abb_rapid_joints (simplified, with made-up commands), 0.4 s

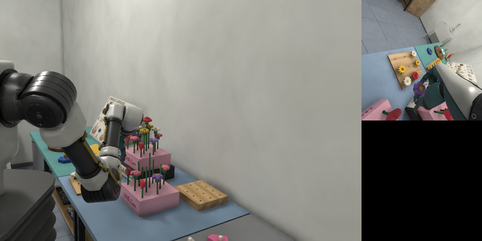R joints 29 12 102 35 -94 -50, 550 -236 155, 21 -14 -97, 55 84 0, 22, tips 15 20 124, 15 70 125, 7 45 65, -10 42 58, -22 41 52. Torso joints 362. Base. Camera -632 -452 587, 98 -3 -22, -2 -100 5
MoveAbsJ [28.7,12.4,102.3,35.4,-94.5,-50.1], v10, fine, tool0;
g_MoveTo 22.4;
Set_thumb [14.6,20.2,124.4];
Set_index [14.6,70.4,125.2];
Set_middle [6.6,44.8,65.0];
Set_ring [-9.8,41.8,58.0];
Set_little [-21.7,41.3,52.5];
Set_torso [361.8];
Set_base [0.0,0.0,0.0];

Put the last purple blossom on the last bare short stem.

MoveAbsJ [25.9,21.4,107.4,33.9,-91.8,-33.7], v200, fine, tool0;
g_MoveTo 7.3;
Set_thumb [15.0,28.4,123.3];
Set_index [15.6,63.0,123.7];
Set_middle [6.6,44.9,65.0];
Set_ring [-10.0,41.3,58.2];
Set_little [-20.9,40.5,53.3];
